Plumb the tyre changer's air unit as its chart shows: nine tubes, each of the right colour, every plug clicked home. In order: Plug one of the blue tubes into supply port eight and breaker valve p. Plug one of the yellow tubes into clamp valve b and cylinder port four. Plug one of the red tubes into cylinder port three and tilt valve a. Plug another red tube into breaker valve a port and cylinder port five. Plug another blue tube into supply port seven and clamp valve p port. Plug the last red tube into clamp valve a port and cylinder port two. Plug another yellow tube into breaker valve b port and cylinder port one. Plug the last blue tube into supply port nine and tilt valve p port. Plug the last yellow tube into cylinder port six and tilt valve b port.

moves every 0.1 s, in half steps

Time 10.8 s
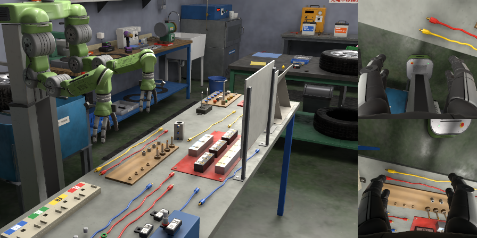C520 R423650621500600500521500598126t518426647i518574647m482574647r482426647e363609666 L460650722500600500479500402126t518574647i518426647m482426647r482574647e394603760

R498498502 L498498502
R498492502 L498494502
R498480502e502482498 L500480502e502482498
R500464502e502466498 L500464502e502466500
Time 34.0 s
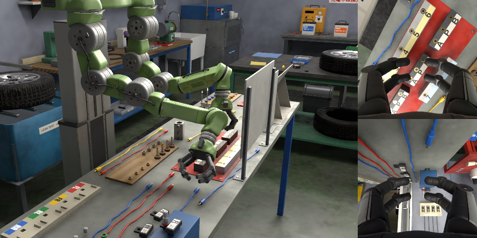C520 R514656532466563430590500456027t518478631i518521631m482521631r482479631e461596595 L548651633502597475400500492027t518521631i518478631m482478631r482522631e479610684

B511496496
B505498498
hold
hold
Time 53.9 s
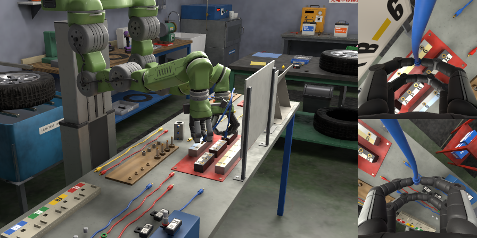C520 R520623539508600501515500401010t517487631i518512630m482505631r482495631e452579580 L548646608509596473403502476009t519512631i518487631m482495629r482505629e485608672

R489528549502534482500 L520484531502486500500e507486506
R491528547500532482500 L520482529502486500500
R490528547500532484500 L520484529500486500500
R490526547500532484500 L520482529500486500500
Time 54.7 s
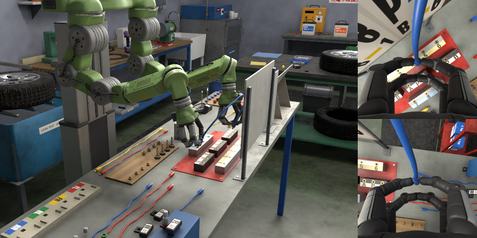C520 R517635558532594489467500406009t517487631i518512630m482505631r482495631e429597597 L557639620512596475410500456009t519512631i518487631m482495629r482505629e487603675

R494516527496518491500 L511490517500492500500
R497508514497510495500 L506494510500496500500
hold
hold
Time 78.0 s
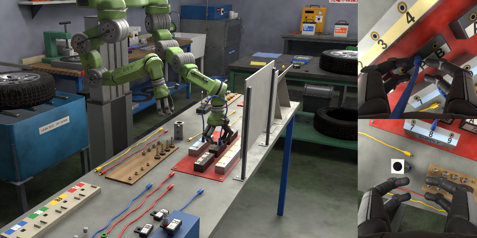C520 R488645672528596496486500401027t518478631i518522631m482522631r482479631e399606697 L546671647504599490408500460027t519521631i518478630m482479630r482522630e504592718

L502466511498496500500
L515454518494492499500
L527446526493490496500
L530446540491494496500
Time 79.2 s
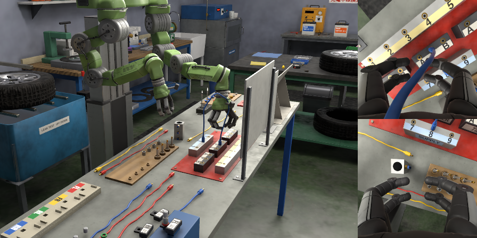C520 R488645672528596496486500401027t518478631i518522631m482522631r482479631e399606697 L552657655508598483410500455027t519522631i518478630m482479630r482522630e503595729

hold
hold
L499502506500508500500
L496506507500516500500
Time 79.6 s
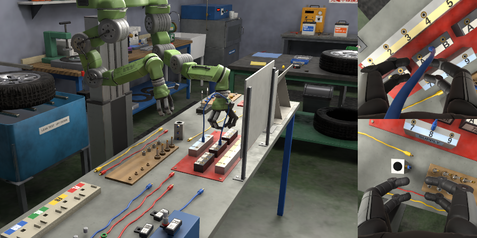C520 R488645672528596496486500401027t518478631i518522631m482522631r482479631e399606697 L552657656508598483409500459027t519522631i518478630m482479630r482522630e503595729

L492510510500526500500
L491510512502534500500
L491510514502536500500
L491510514500536500500
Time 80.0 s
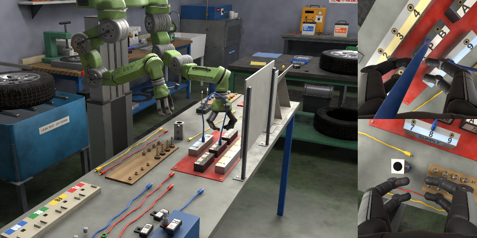C520 R488645672528596496486500401027t518478631i518522631m482522631r482479631e399606697 L550660658503598482402500482027t519522631i518478630m482479630r482522630e503597731

L493512515500536500500
L493510513500536500500
L493508513502536500500
L495506515502536500500
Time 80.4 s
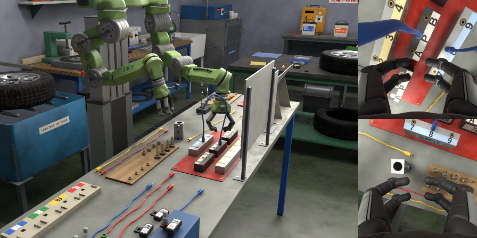C520 R488645672528596496486500401027t518478631i518522631m482522631r482479631e399606697 L549662660499599483400500509027t519522631i518478630m482479630r482522630e503598732

L498504520500536500500
L504502530498536500500
L513496552493532503500
L525492571491528504500e506522546
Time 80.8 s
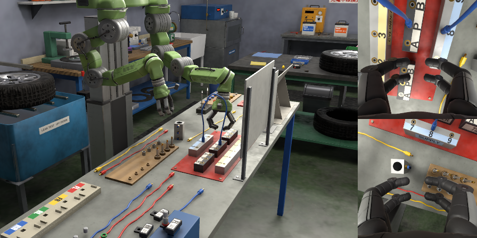C520 R488645672528596497486500401027t518478631i518522631m482522631r482479631e399606697 L550662668493598481406500534027t519522631i518478630m482479630r482522630e503601737

L527492570491516504500e505520544
L523492554493506503500e503512533
L511496531e502506517
L502498511
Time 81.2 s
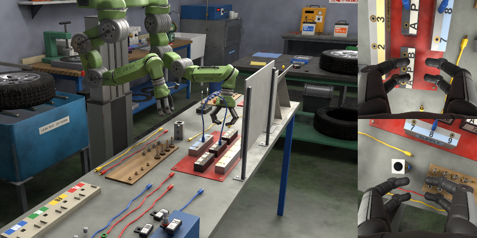C520 R488645672528596496486500401027t518478631i518522631m482522631r482479631e400606697 L554661678491597477408501539027t519522631i518478630m482479630r482522630e504604745

hold
hold
hold
hold
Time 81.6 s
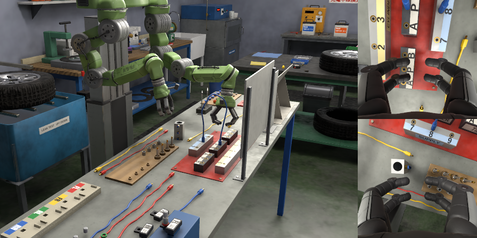C520 R488645672528596496486500401027t518478631i518522631m482522631r482479631e400606697 L554661677491597478408500538027t519522631i518478630m482479630r482522630e504604744

R504502511498498500500e501508494 L505500526507500497500
R510506521498494500500e505516489 L511500550512502494500e499500506
R517510533500492498500 L518500576518502492500e493504521
R521512542500490498500 L524500595525502491500
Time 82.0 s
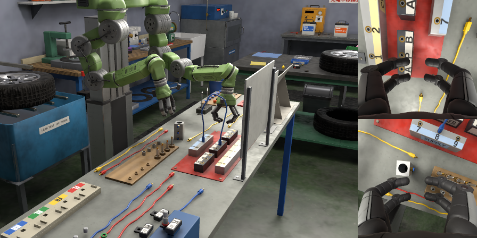C520 R491647677529596497491500400027t518478631i518522631m482522631r482479631e400608694 L558661689495599487408501539027t519522631i518478630m482479630r482522630e503605747

R523514544500488498500 L525502608527502490500
R525512544500488498500 L525500608527502488500
R524512546500488498500 L525500608529502488500
R523512544500488500500 L525502608529504488500
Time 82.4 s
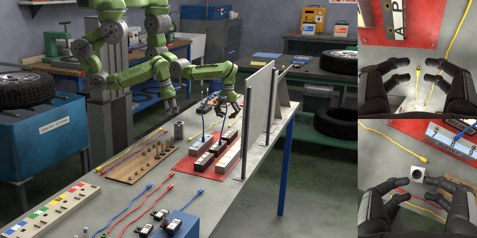C520 R496650686529596499500499400027t518478631i518522631m482522631r482479631e403610690 L564661713504600507409500541027t519522631i518478630m482479630r482522630e500606754

R523512544500488500500 L527502607529504488500
R525512544500488498500 L527502607527502488500
R525512544500488498500 L527502607527502488500
R525512544500488500500 L527504607528504486500
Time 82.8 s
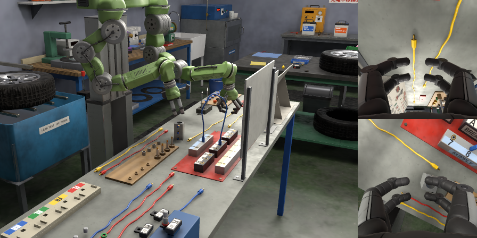C520 R502653696529596501508499400027t518478631i518522631m482522631r482479631e408611687 L570662736512596525410500543027t519522631i518478630m482479630r482522630e497609759

R525512544502488500500 L531504607530506486500
R523512544502488500500 L533504608528506486500
R523510542500488500500 L534504606528506486500
R525510543500488500500 L534506604528506486500
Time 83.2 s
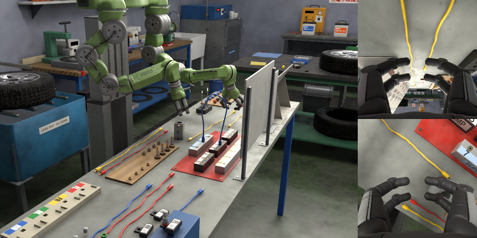C520 R507655704529596504516499401027t518478631i518522631m482522631r482479631e415613687 L576663756521589541411500546027t519522631i518478630m482479630r482522630e494614765

R525510544500488500500 L535506602526506485500
R523510544500488500500 L536506604526508485500
R523510544502488500500 L536506604526508483500
R525510543502488500500 L536506604526508483500
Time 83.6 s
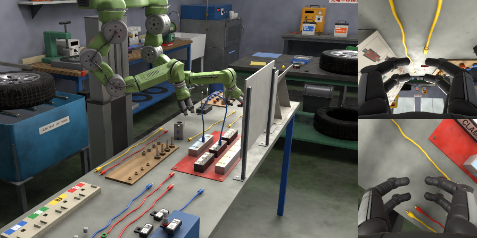C520 R513658715527596507526499403027t518478631i518522631m482522631r482479631e423614688 L586664781533576556414500551027t519522631i518478630m482479630r482522630e492618769

R525510543500488500500 L537508602526508483500
R523510542500488500500 L535506600526508483500
R519508535500490500500 L529506582521506486500
R513504525502494500500 L519504560515506489500
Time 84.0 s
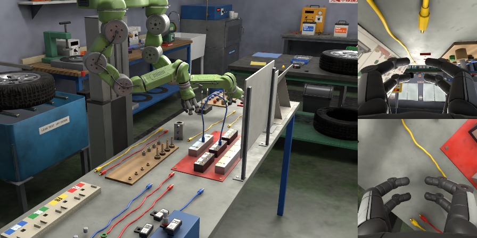C520 R518660723526596508533499406027t518478631i518522631m482522631r482479631e430614691 L593665801542563566416499554027t519522631i518478630m482479630r482522630e491621773

R506500512 L510500531
hold
hold
R496500499 L497498497502500498500
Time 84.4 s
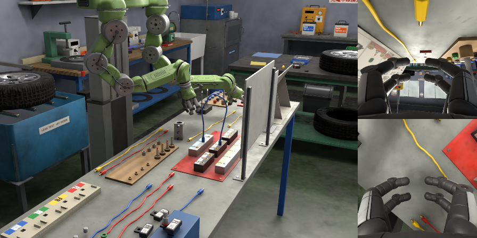C520 R519660724526596509533500406027t518478631i518522631m482522631r482479631e431614691 L594665803544561566417500556027t519522631i518478630m482479630r482522630e490622773

hold
hold
hold
hold
R497498497
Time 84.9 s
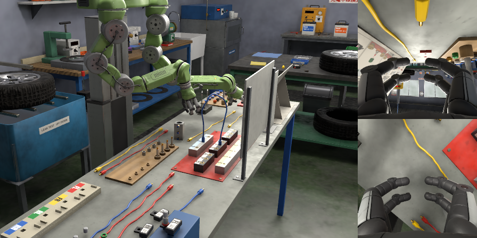C520 R519660724526596509533500406027t518478631i518522631m482522631r482479631e431614691 L594665803544560567417499555027t519522631i518478630m482479630r482522630e490622773

R497498495 L497498497
hold
hold
R498500500
hold
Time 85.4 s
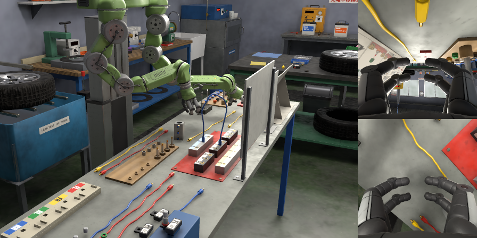C520 R519660723526596509533500406027t518478631i518522631m482522631r482479631e431614691 L594665803544560567417499555027t519522631i518478630m482479630r482522630e490622773

B499496500
B495484500
B491470500
B489461500
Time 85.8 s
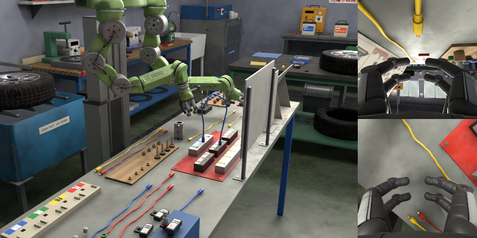C520 R514660718525596509533500406027t518478631i518522631m482522631r482479631e426614686 L589666797544561566417499555027t519522631i518478630m482479630r482522630e485622768

R488496489500498498500 L488488489 B489463500
R493498494 B492475500
hold
hold
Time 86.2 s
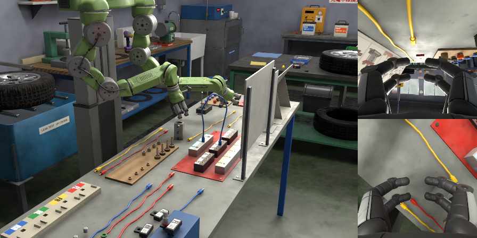C520 R504660708527596510534500406027t518478631i518522631m482522631r482479631e418614678 L579663787545559567417500556027t519522631i518478630m482479630r482522630e478622760

hold
hold
hold
hold
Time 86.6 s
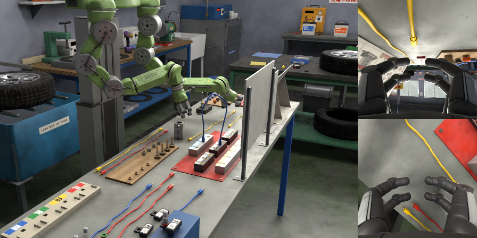C520 R507660712526596509534499406027t518478631i518522631m482522631r482479631e419614679 L583666791544560567417499555027t519522631i518478630m482479630r482522630e478622761

hold
hold
hold
hold
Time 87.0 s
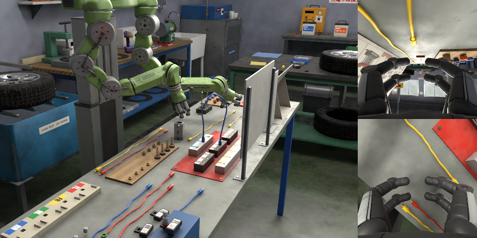C520 R506660710526596509534499406027t518478631i518522631m482522631r482479631e419614678 L581665790544560567417499555027t519522631i518478630m482479630r482522630e478622760

L523502509498496502500
L537500510496492501500
L525496506
L506496499
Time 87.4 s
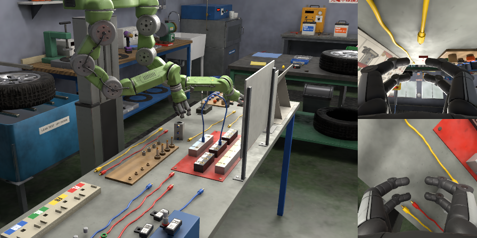C520 R507660711526596509534499406027t518478631i518522631m482522631r482479631e419614678 L587666792541562567415500552027t519522631i518478630m482479630r482522630e485620760

hold
hold
hold
hold
